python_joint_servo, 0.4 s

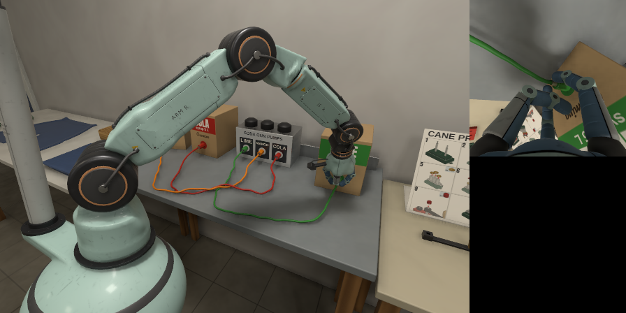R joints 40 45 80 30 38 -64, 524 -386 61, 35 1 -94, 94 4 35, 25, tips 0 28 104, 15 8 146, -15 8 147. Torso joints 286. Base. Camera -274 -447 532, 78 45 -44, 49 -87 -2
arm.servo_j([0.707, 0.785, 1.391, 0.519, 0.661, -1.111])
arm.gripper.move(0.025)
arm.move_thumb(0.000, 0.028, 0.104)
arm.move_index(0.015, 0.008, 0.146)
arm.move_middle(-0.015, 0.008, 0.147)
torso.move(0.286)
base.move(0.000, 0.000, 0.000)

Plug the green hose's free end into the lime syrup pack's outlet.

arm.servo_j([0.742, 0.678, 1.464, 0.510, 0.705, -1.125])
arm.gripper.move(0.078)
arm.move_thumb(0.000, -0.046, 0.146)
arm.move_index(0.041, 0.024, 0.146)
arm.move_middle(-0.041, 0.024, 0.146)
